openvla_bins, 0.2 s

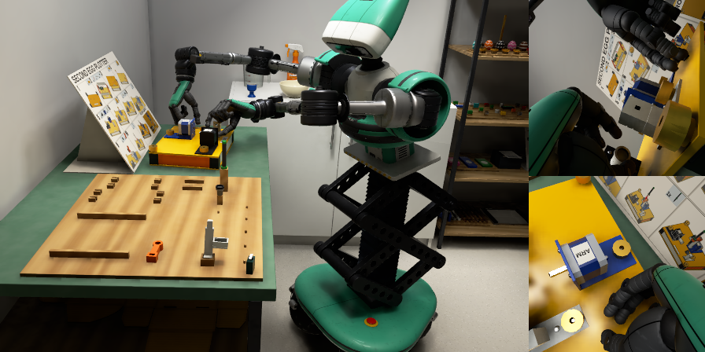R -229 -171 1614, 49 84 24, -77 54 -33, 12, tips 15 33 124, 24 61 125, 6 61 125, -10 40 66, -21 39 59. L -152 -144 1522, -55 73 -40, 74 65 18, 15, tips 15 -26 124, 15 -68 125, 7 -43 74, -10 -40 66, -22 -40 59. Base. Camera 1378, 3 -92 -38

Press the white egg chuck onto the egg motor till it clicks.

128 128 128 128 128 128 56 128 128 128 128 128 128 128 128 128 128 128 128 128 128 128 128 128 128 128 128 128 37 128 126 128 128 129 128 128 128 128 128 128 128 128 128 128 128 128 128
